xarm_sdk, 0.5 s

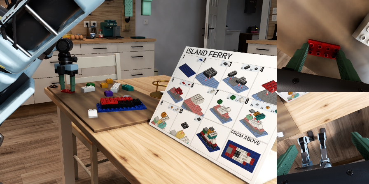R 419 -199 371, 0 0 -100, 0 -100 0, 110. L 317 503 32, 1 -1 -100, 63 -77 1, 57. Base. Camera 190 -823 341, 34 91 -25, 94 -35 0
right.set_servo_cartesian([419.1, -198.7, 370.9, -180.0, 0.0, 0.0])
right.set_gripper_position(850)
left.set_servo_cartesian([317.3, 502.7, 32.4, 179.5, 0.0, 39.2])
left.set_gripper_position(437)
base.move(0.0, 0.0, 0.0)

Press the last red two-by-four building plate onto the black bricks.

right.set_servo_cartesian([419.4, -198.5, 370.7, -180.0, 0.0, 0.0])
left.set_servo_cartesian([357.9, 426.7, 56.9, 179.7, 0.0, 46.2])
left.set_gripper_position(344)
